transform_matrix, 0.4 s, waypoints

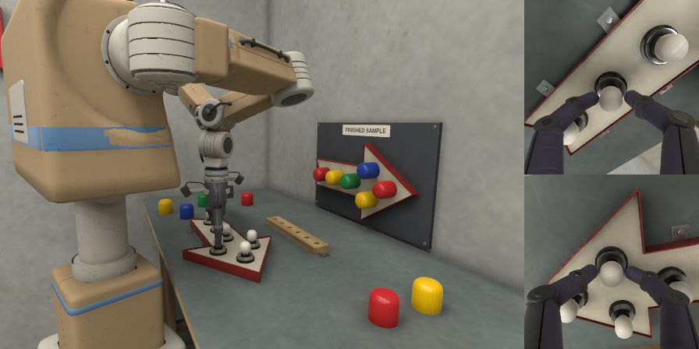R 250 -71 63, 0 1 -100, 52 85 1, 30, tips 0 -24 146, 0 23 147. L 344 66 63, 0 0 -100, -85 -52 0, 28, tips 0 23 146, 0 -22 147. Base. Camera -196 -718 351, 67 72 -16, 73 -68 0
right matrix: -0.853 0.522 -0.002 0.250 0.522 0.853 0.008 -0.071 0.006 0.005 -1.000 0.063; gripper: 0.030; thumb: 0.000 -0.024 0.146; index: 0.000 0.023 0.147
left matrix: 0.521 -0.853 -0.002 0.344 -0.853 -0.521 -0.003 0.066 0.002 0.003 -1.000 0.063; gripper: 0.028; thumb: 0.000 0.023 0.146; index: 0.000 -0.022 0.147
base: 0.000 0.000 0.000

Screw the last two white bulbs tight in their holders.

right matrix: -0.962 -0.274 0.001 0.249 -0.274 0.962 0.006 -0.071 -0.003 0.006 -1.000 0.063; gripper: 0.032; thumb: 0.000 -0.025 0.146; index: 0.000 0.024 0.147
left matrix: 0.995 -0.104 0.001 0.345 -0.104 -0.995 -0.005 0.067 0.001 0.005 -1.000 0.063; gripper: 0.031; thumb: 0.000 0.024 0.146; index: 0.000 -0.023 0.147
